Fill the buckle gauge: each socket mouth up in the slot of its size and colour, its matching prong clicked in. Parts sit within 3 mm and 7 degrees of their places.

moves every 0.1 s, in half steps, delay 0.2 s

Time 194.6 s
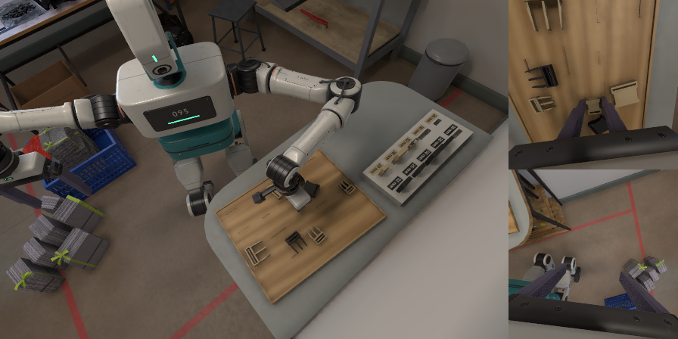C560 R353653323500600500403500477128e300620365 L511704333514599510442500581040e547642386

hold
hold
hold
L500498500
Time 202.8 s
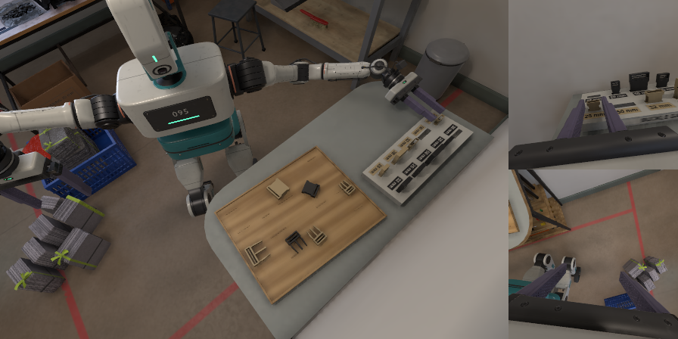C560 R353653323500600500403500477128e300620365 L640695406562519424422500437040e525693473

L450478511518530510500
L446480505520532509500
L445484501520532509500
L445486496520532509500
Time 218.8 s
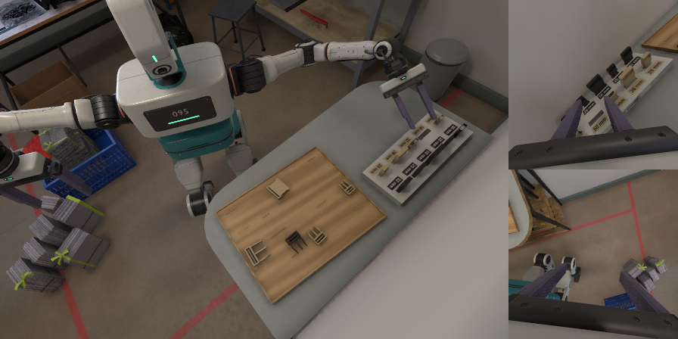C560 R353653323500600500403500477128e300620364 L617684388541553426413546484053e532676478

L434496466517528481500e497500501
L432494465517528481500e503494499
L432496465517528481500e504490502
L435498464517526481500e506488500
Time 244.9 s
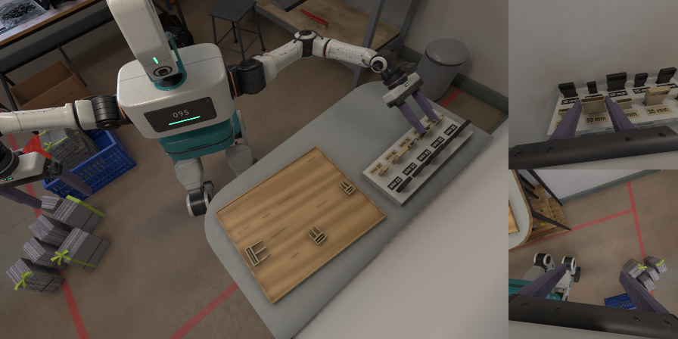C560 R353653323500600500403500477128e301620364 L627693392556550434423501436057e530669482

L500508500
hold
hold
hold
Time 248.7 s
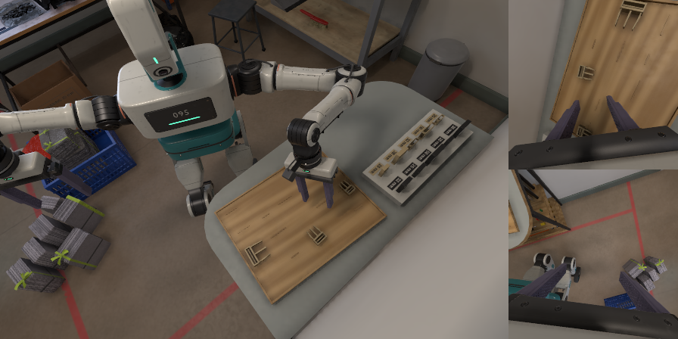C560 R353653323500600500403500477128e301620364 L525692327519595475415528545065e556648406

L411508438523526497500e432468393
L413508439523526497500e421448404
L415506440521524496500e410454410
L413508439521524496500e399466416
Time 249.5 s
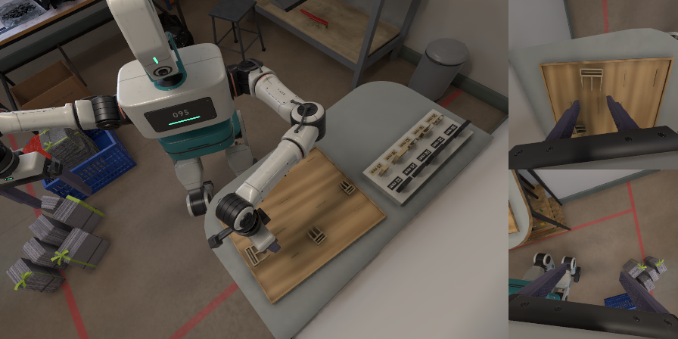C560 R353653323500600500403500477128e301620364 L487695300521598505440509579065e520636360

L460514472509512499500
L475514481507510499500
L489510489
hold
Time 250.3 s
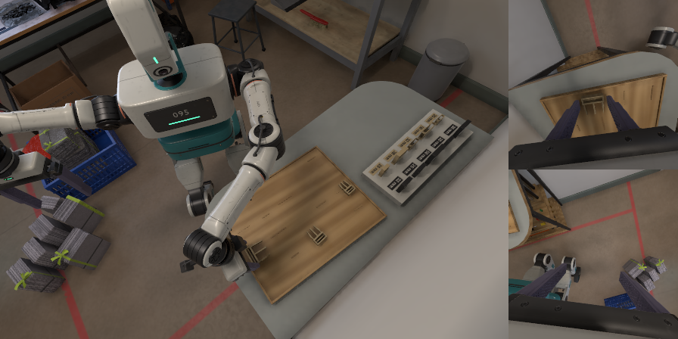C560 R353653323500600500403500477128e301620364 L475699292524596514450500587065e493639349

L504524500
L500522500
L500516500
L500510500
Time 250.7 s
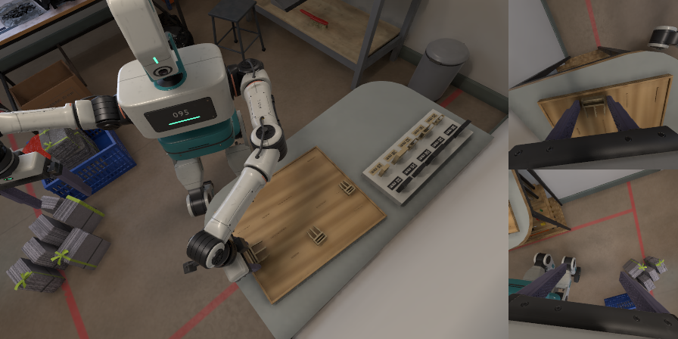C560 R353653323500600500403500477128e301620364 L476703292524596513450500587065e494641349

hold
hold
L500500500500498500460
L500500500500498500460
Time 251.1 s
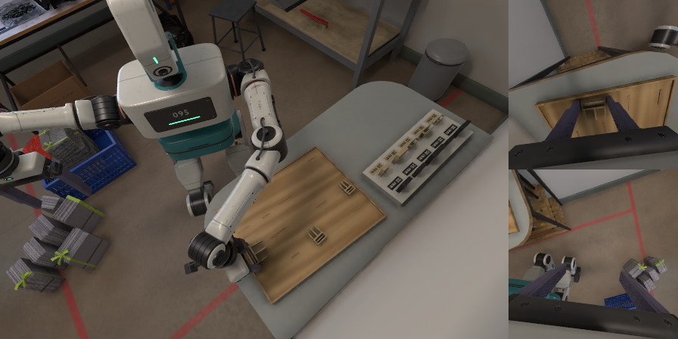C560 R353653323500600500403500477128e301620364 L475705292524596513450500587065e494642349

L500500500500500500460
hold
L500500500500500500490
L500500500500500500490
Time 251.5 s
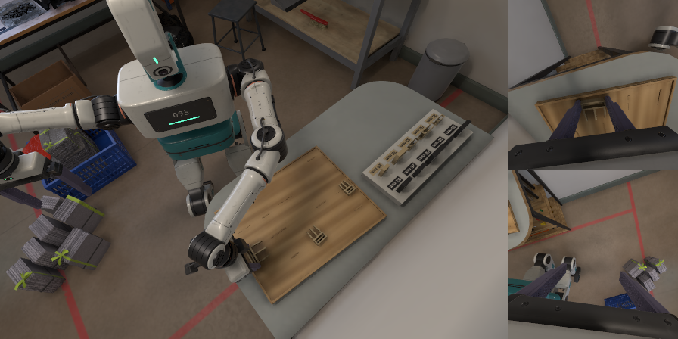C560 R353653323500600500403500477128e301620364 L476705292524596514450500586057e494642349

L500500500500500500490
L498492499
L500484500
L500480500
L500480500
L500486500
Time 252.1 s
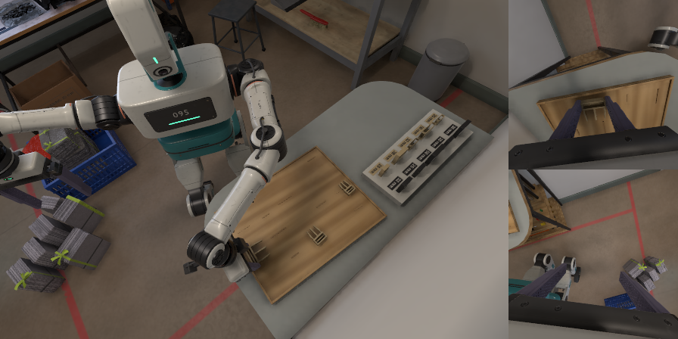C560 R353653323500600500403500477128e301620364 L475702292524596513450500586057e494641349

hold
hold
hold
L511492509498496504500
L525486517495490507500
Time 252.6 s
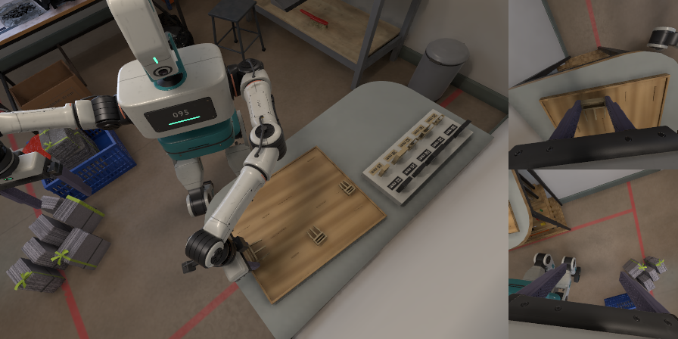C560 R353653323500600500403500477128e301620364 L476700292524596514450500586057e494640349

L543482527493486512500
L554480536491482516500
L569478547488476519500
L580480553486472518500
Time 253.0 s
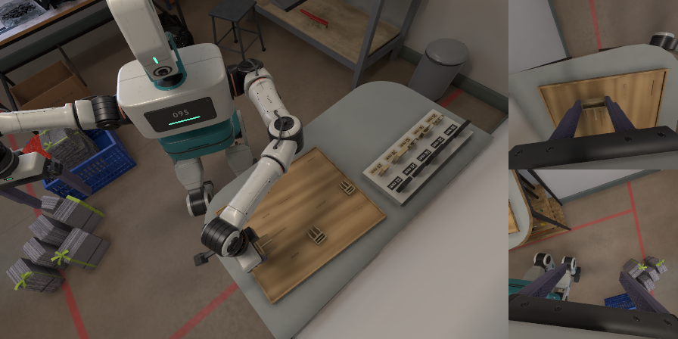C560 R353653323500600500403500477128e301620364 L481698295519598511444501583057e505638353

L584482557485472520500
L584482557483472519500
L584482557482472516500
L584482557483472515500
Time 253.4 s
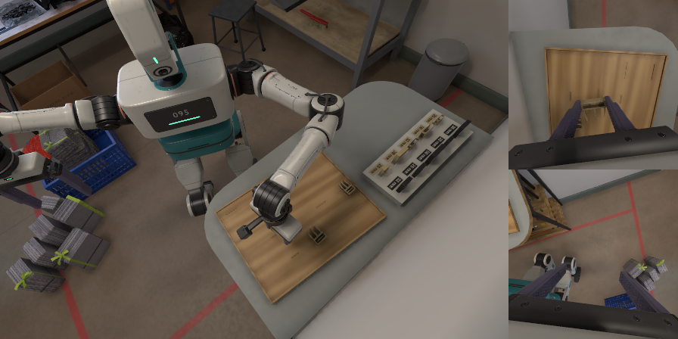C560 R353653323500600500403500477128e301620364 L500693307502600500427501569057e532638369

L586484558481472514500
L586484558481472514500
L586484558479472513500
L587486556477472512500
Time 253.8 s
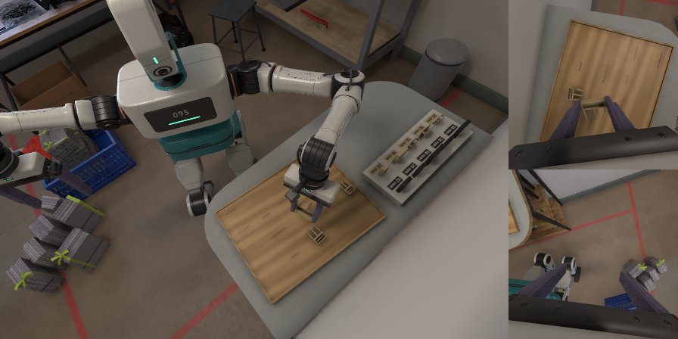C560 R353653323500600500403500477128e301620364 L518689320492598484414501552057e551642394

L589486557476472510500
L588486559477472508500
L586484558475472507500
L586486558476472505500
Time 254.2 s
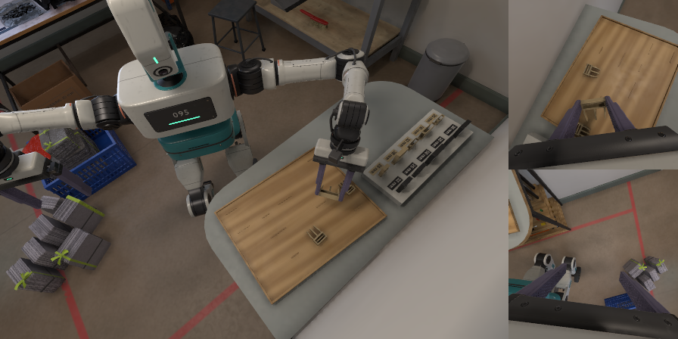C560 R353653323500600500403500477128e301620364 L535686331489594467406501534057e558648422

L588486559476472505500e472522612
L589488557475472502500e463528602
L589486557474472500500e459528596
L586486558474472500500e456528583
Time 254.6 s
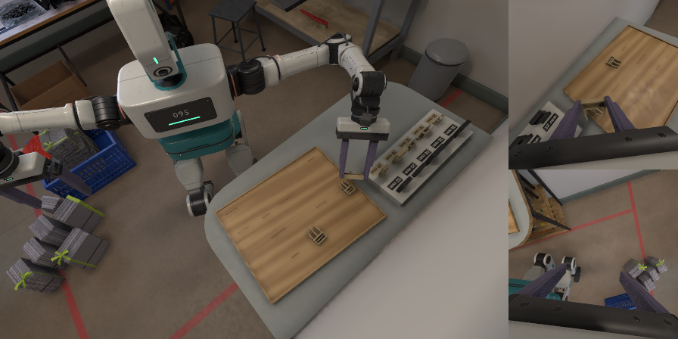C560 R353653323500600500403500477128e301621364 L557683345495584446401501511057e555652449

L588488559475470498500e453532576
L589490557476470496500
L588490559476472496500
L588488559474472494500
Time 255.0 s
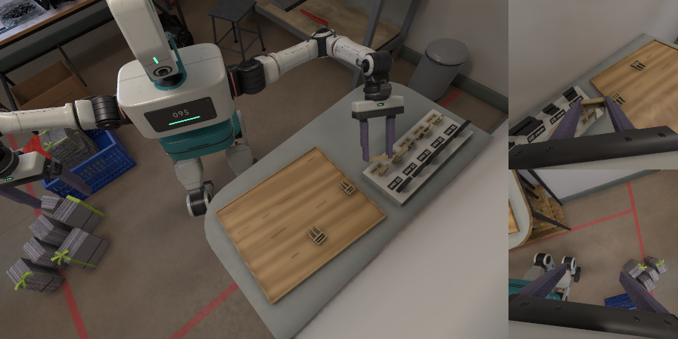C560 R353653323500600500403500477128e301620364 L576680358509572431401501489057e545659467

L588490559475470492500e458536539
L588490559475470492500
L588492559476472490500
L586492558477472488500e469534517
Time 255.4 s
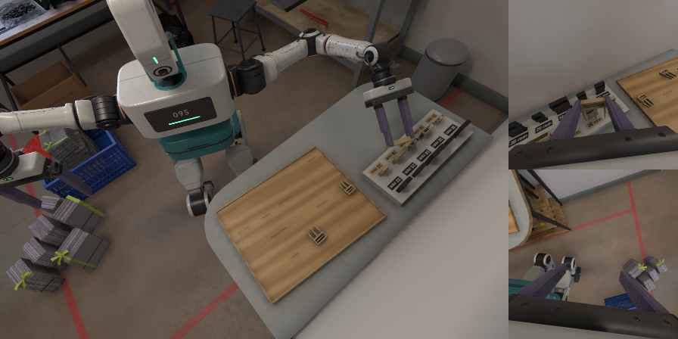C560 R353653323500600500403500477128e301620364 L596678370528557422405501467057e536665478

L586494558477470488500e471540512
L586496558478470486500
L574498551481476488500
L559500540487480490500
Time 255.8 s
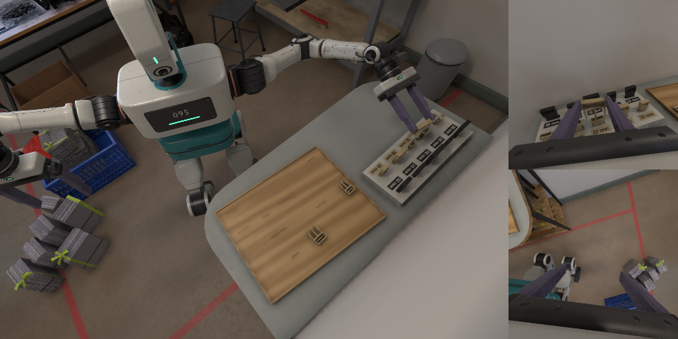C560 R353653323500600500403500477128e301620364 L615676383548539422415501448057e529673482

L543506527491484492500
L527508518494490493500
L511506509497494497500
L503502503498498499500
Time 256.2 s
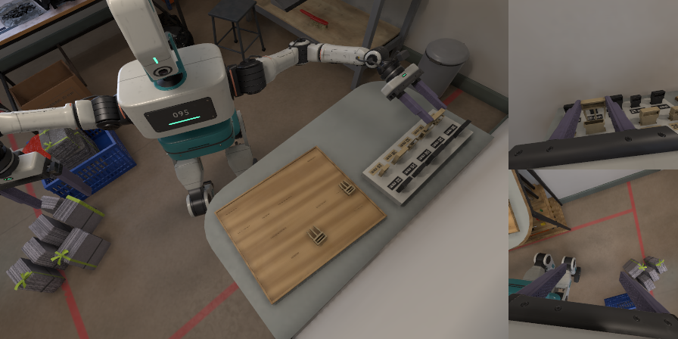C560 R353653323500600500403500477128e301620364 L626677391561528426423501437057e526677483

hold
hold
L500506500e500508496
L500510500
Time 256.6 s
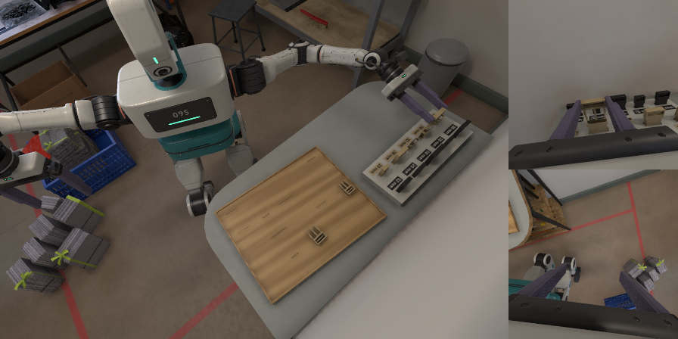C560 R353653323500600500403500477128e301620364 L627677392562526426424501436057e525678483

L500510500
L500508500
L500508500501500503500
L500510500
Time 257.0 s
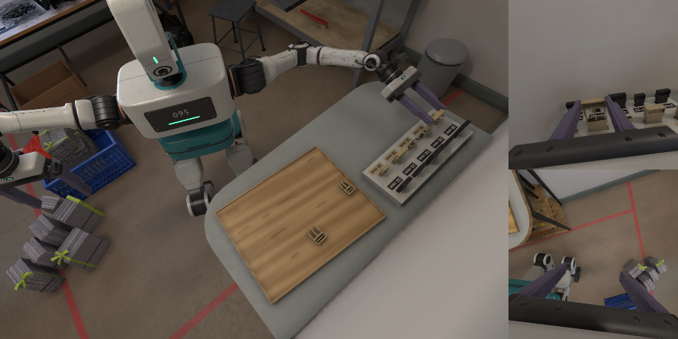C560 R353653323500600500403500477128e301620364 L628679392562527426424501436057e525680482

L500510500500500500500
L500508500
L500504500
L500502500
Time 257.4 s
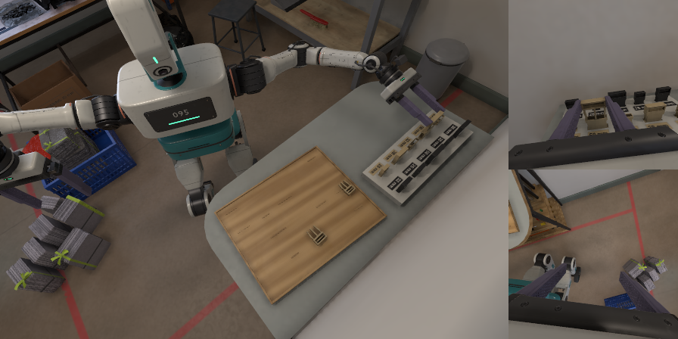C560 R353653323500600500403500477128e301620364 L628681392562527427424501436057e525680482

hold
hold
L500508500
L500518500
L500522500
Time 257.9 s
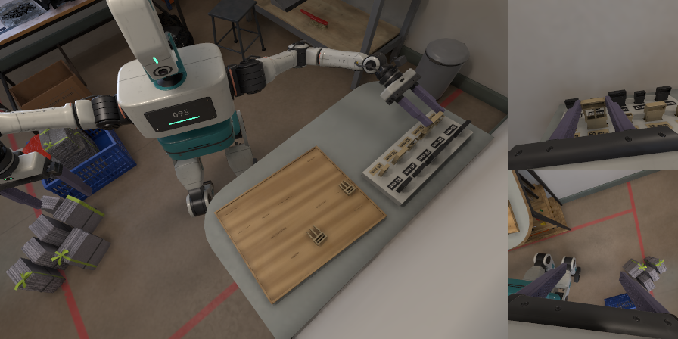C560 R353653323500600500403500477128e301620364 L628682392562527427424501436057e525680482

L500522500
L500522500
L500522500
L500518500e496516494
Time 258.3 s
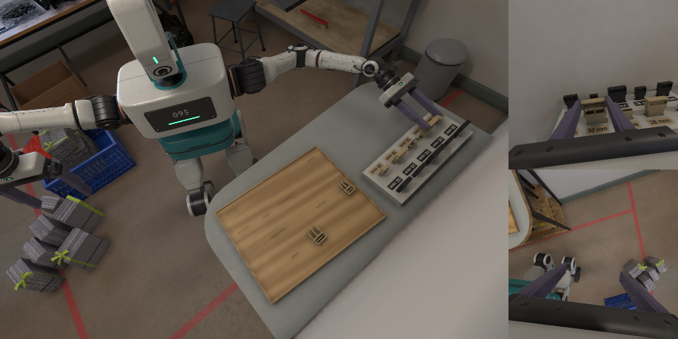C560 R353653323500600500403500477128e301620364 L628687391562527427424501436057e524682482

L500514500e498514495
L500510500
L499512502
hold
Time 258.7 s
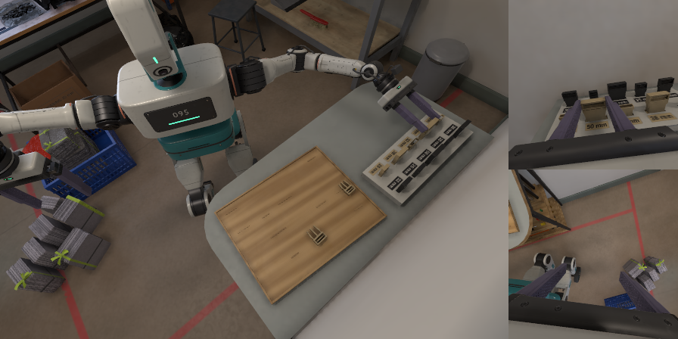C560 R353653323500600500403500477128e301620364 L628690391562527426424501436057e523685481

L500510500
L500500500
L500492500
hold
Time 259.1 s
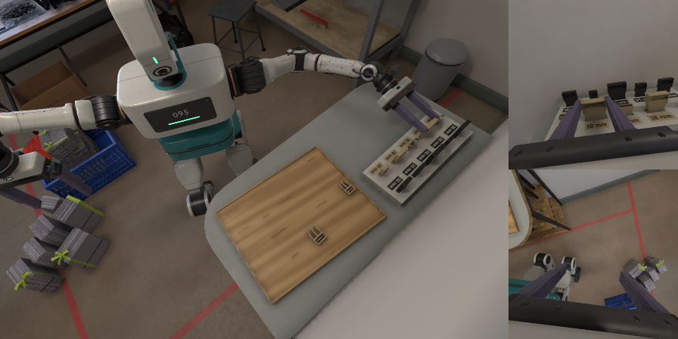C560 R353653323500600500403500477128e301620364 L627690391562526426424501436057e523685481

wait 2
L499498502
hold
L499500502
L500504500
L500506500500500500514
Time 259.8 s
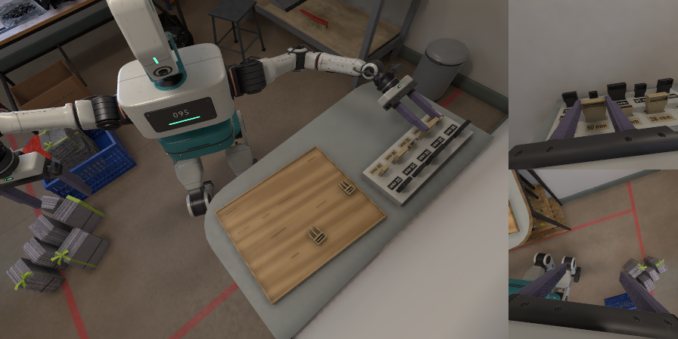C560 R353653323500600500403500477128e301620364 L628689391562527426423501436057e524684482

L499504502500500500508
hold
hold
hold
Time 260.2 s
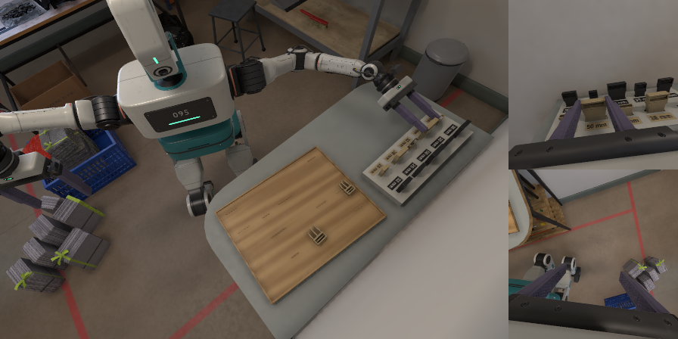C560 R353653323500600500403500477128e301620364 L627690391562527426423501436063e523684481

hold
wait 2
L497490503
L492480508502500501500
L482470507507500505500
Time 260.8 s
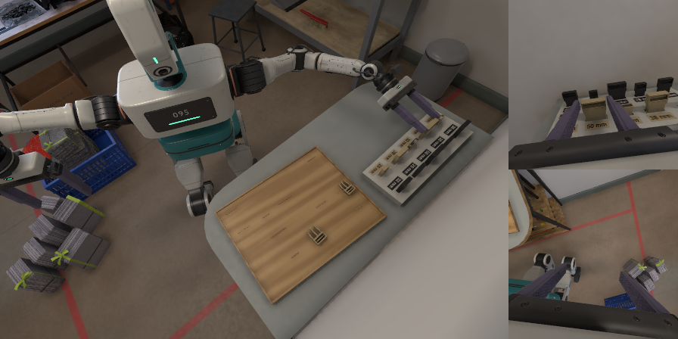C560 R353653323500600500403500477128e301620364 L627690392562527426423501436065e523684482

L472466499511500511475
L456474481519500517500e513444514
L441486464524502521500
L436494456527500522500
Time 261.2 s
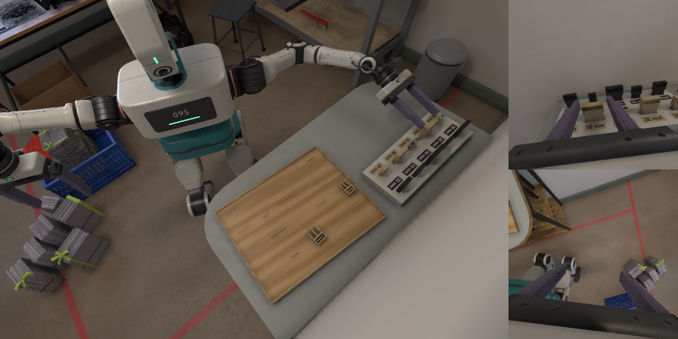C560 R353653323500600500403500477128e301620364 L625685393561531427423501436065e523678485

L438500452529500523500
L438506452528500525500e551448467
L438508452528500525500e555460456
L436510451528500525500
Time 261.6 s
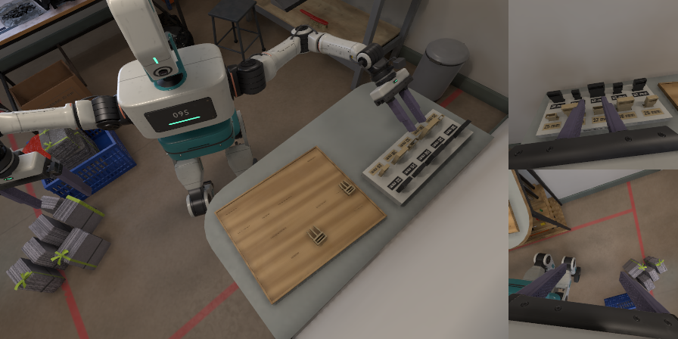C560 R353653323500600500403500477128e301620364 L610682384554556437423501436040e530664484

L437510449528502525500
L439512450528502525500
L439514450528500525500
L439514450529500523500
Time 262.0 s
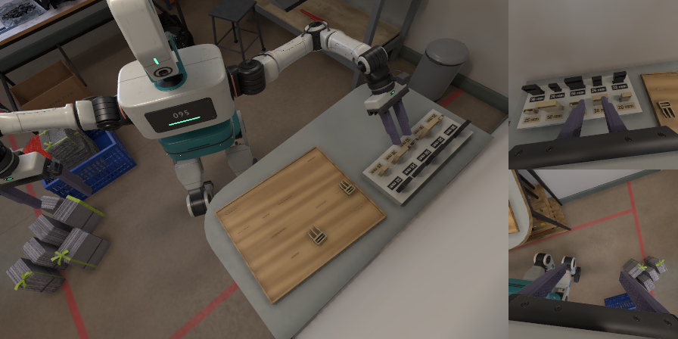C560 R353653323500600500403500477128e301621364 L598683375543575449423501436040e542655473

L439514450529500523500
L440516451528500525500
L440518451528500525500
L440518451529500523500
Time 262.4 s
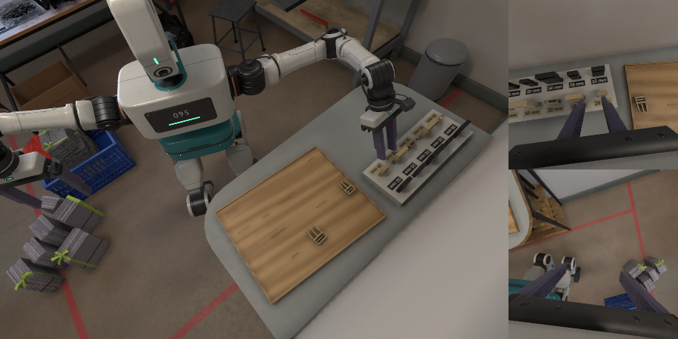C560 R353653323500600500403500477128e301621364 L585686364528590467423501437040e553651452

L439520450527500522500e511494392
L440522451527500522500e502492397
L443522454527502524500e496494401
L452524460524502521500
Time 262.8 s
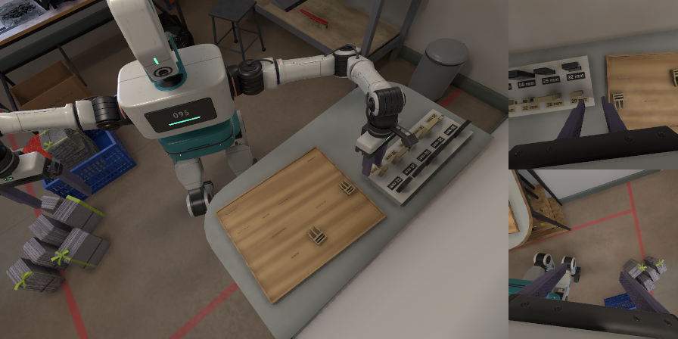C560 R353653323500600500403500477128e301620364 L571690353511599488423501437040e558650428

L463522469520500515500
L476520479513500510500
L486518487508500508500
hold
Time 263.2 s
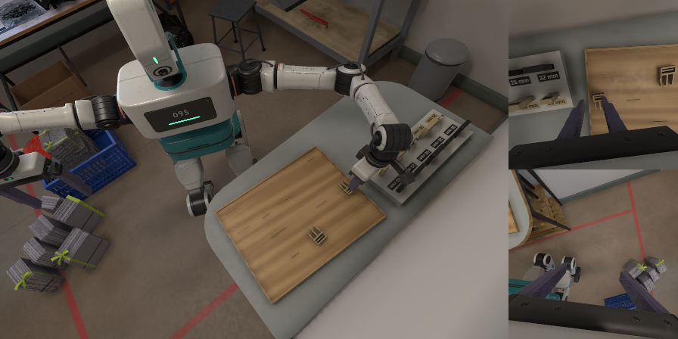C560 R353653323500600500403500477128e301620364 L559696343493599510422501437040e557650409

L498504499
L500500500500500500500
hold
hold
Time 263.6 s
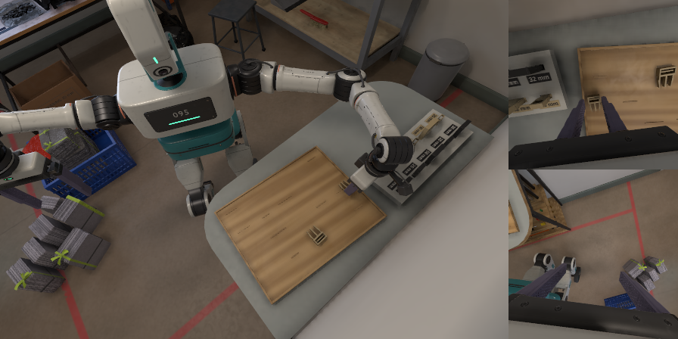C560 R353653323500600500403500477128e301620364 L557698342490599513422500437040e556651405

L500510500
L498518499
L498522499
L500520500
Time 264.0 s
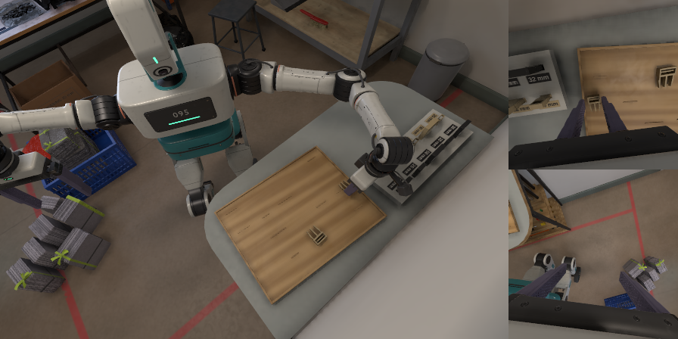C560 R353653323500600500403500477128e301620364 L557698342490599514422500437040e556651405

L500516500
L500510500
L500504500
hold
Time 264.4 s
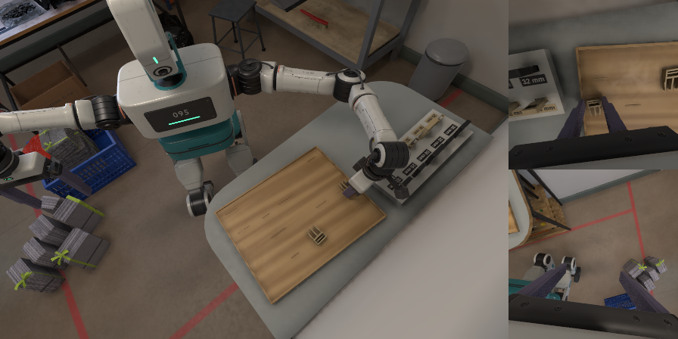C560 R353653323500600500403500477128e301620364 L557703342490598514422501437040e556652406

L500500500500500500460
hold
hold
hold
hold
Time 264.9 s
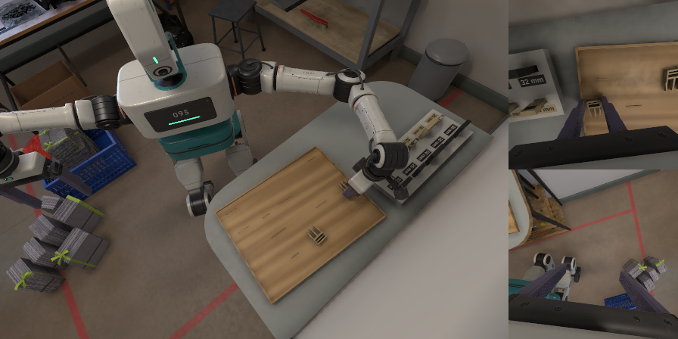C560 R353653323500600500403500477128e301620364 L557704342490599514422501437040e556652406

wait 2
L500492500
L500484500
L500480500
L500480500
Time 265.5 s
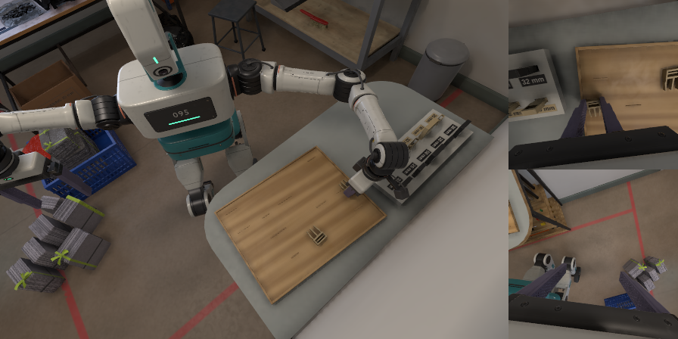C560 R353653323500600500403500477128e301620364 L557702342490599514422501437032e556652406

L500486500
hold
hold
hold
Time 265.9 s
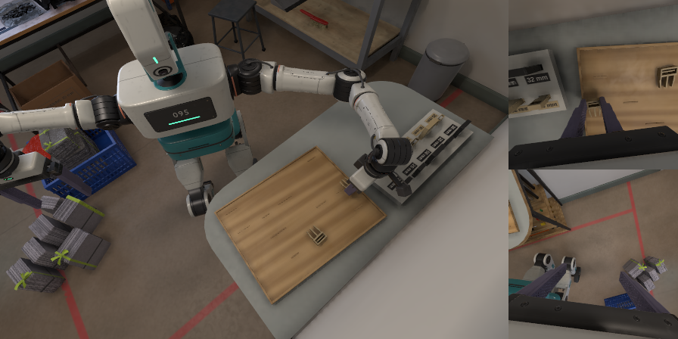C560 R353653323500600500403500477128e301620364 L557699342490599514422501437032e556651405

L510490491495500496500
L521480485491500492500
L539468486486500487500
L558462492481500483500
L575458503474500480500
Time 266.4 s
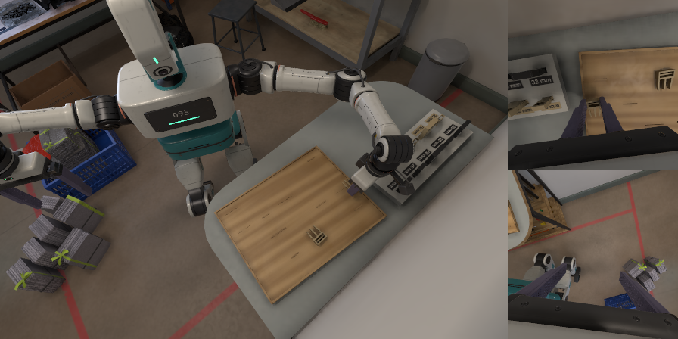C560 R353653323500600500403500477128e301620364 L559697340492599510422501437032e556650405

L586456517471500477500
L590458529472500475500
L589464536472500475500
L589470542472498475500
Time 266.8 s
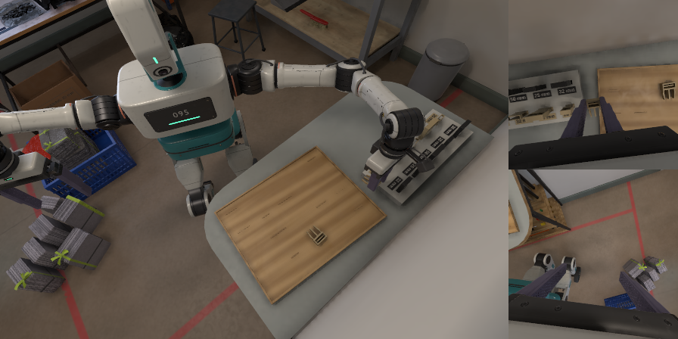C560 R353653323500600500403500477128e301620364 L574688341507599492422500437032e558649415

L588472548472498475500
L587474552472500475500
L585478556472500475500
L584480557471500477500e473512595
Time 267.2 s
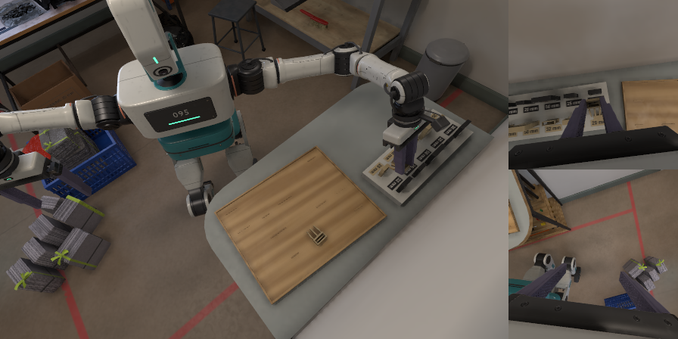C560 R353653323500600500403500477128e301620364 L594681349525592471423501436032e558650434

Re501504498 L583482561471500477500e467516588
L579484564472500475500e460516583
L577488565472500475500e458518578
L577492569472500475500e459528567
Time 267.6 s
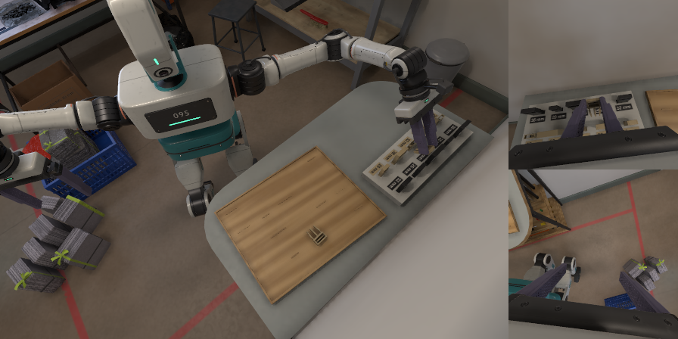C560 R353653323500600500403500477128e301621364 L613676362540578453423501436032e552652455

L575494573471500477500
L569500577471500477500
L566506580472498475500
L556512582472498475500e462566529
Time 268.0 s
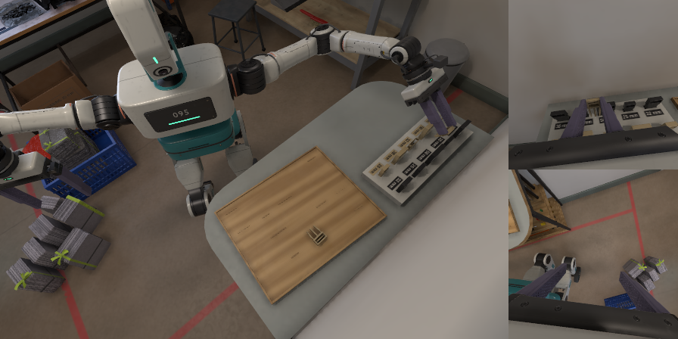C560 R353653323500600500403500477128e301621364 L629674377553558437423501436032e543657470

L545522584472500475500e463586515
L525530574476500479500e464590504
L506532557483500484500e465582496
L495528537488500488500e470562494
